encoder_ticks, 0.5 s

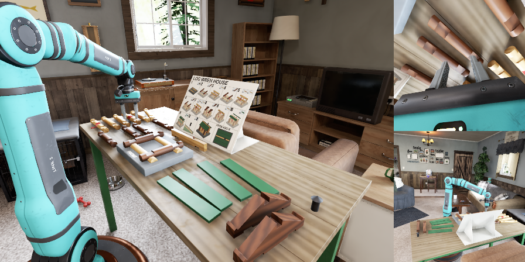R joints -44 -3 110 -1 73 -12, 461 378 93, 0 -1 -100, -82 57 -1, 47. Camera 77 -614 405, 59 72 -37, 77 -64 -2
1552,2012,3303,2041,2879,1917,47

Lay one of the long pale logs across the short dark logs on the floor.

1463,2134,3183,2046,2872,1756,47
